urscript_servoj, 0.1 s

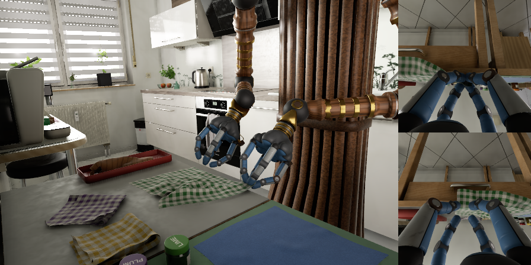R joints -47 -37 3 126 -34 -59 10, 430 -121 788, 72 0 -70, 49 71 51, 35, tips 0 -27 179, 27 0 179, 0 27 179, -28 0 179. L joints -51 -34 4 122 -40 -57 17, 450 113 778, 77 -1 -64, -45 70 -55, 6, tips 0 14 176, 10 2 175, -1 -11 176, -11 0 175. Torso joints 434. Base. Camera 1007 630 1100, -58 -79 -22, -80 60 -5
servoj([-0.8203, -0.6377, 0.0590, 2.2049, -0.5929, -1.0224, 0.1734]) # right
rq_move(210) # right
set_thumb([0.000, -0.027, 0.179]) # right
set_index([0.027, 0.000, 0.179]) # right
set_middle([0.000, 0.027, 0.179]) # right
set_ring([-0.028, 0.000, 0.179]) # right
servoj([-0.8968, -0.5955, 0.0777, 2.1255, -0.7030, -0.9907, 0.2903]) # left
rq_move(248) # left
set_thumb([0.000, 0.014, 0.176]) # left
set_index([0.010, 0.002, 0.175]) # left
set_middle([-0.001, -0.011, 0.176]) # left
set_ring([-0.011, 0.000, 0.175]) # left
set_torso([0.434])
set_base([0.000, 0.000, 0.0000])

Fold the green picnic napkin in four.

servoj([-0.8264, -0.6246, 0.0840, 2.2476, -0.5142, -1.0890, 0.1065]) # right
rq_move(215) # right
set_thumb([0.000, -0.024, 0.179]) # right
set_index([0.023, 0.000, 0.178]) # right
set_middle([0.000, 0.023, 0.178]) # right
set_ring([-0.026, 0.000, 0.178]) # right
rq_move(255) # left
set_thumb([0.000, 0.007, 0.173]) # left
set_index([0.000, 0.000, 0.169]) # left
set_middle([0.000, 0.000, 0.169]) # left
set_ring([0.000, 0.000, 0.169]) # left
